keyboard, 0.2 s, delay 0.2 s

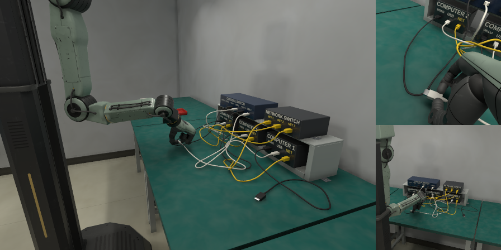R -46 389 938, -22 94 27, 86 5 51, 3, tips 22 40 128, 24 70 131, 8 54 75, -13 52 66. Base. Camera 1211, -1 30 95, 100 2 0

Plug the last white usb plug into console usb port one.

> d8 f2 w19 e3 x3 thumb 0 1 0
